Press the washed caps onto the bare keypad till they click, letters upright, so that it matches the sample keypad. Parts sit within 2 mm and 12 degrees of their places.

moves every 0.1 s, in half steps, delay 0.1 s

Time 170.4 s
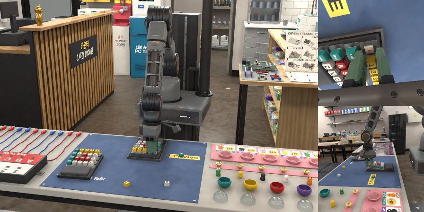C519 R495659575500600500481500402020e502537618

R494498477
R496522482
R499534493
R501530501
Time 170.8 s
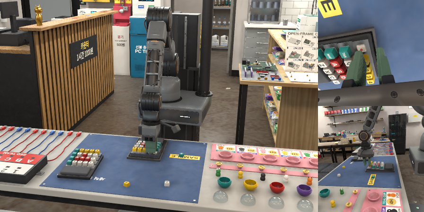C519 R494658572500600500481500402021e502537618

hold
hold
R500496500
R503470500499504499506
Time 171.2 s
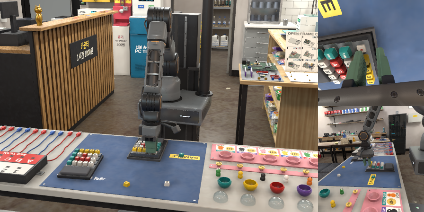C519 R494658572499600501481501402020e502538617

R517468503497528500500
R533484510499554499500
R545504511499576499500
R551508511500590500500
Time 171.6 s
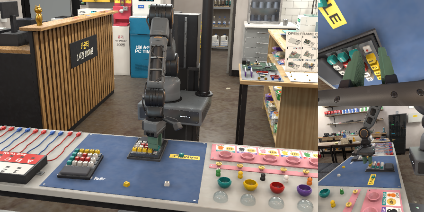C519 R498654573500600500456500410026e504535620

R557504514500596500500
R555502513500598500500
R557500514499598499500
R555500513499598499500
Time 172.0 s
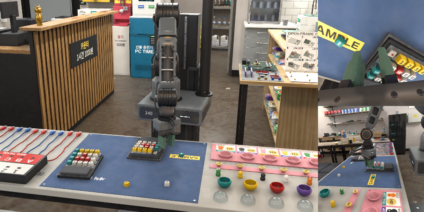C519 R510655575499600500409499458026e510534621

R555500513501598499500
R554502514501596499500
R547514513500584500500
R537526509499564499500
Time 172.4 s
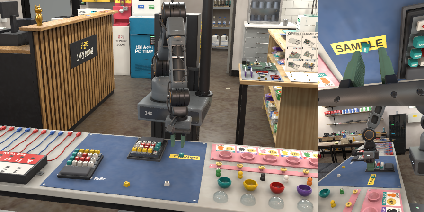C519 R521656578500600500403500525026e516533622

R518522504499536499500
R507508501500514500500
hold
hold
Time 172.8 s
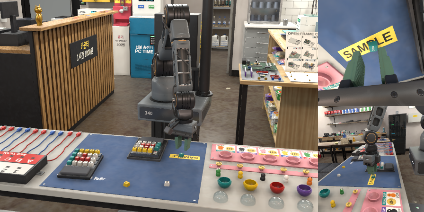C519 R525659579499600500412500547026e519535620

R490526493501492499500
R484548487500486500500
R489546489500488500500
R496528496
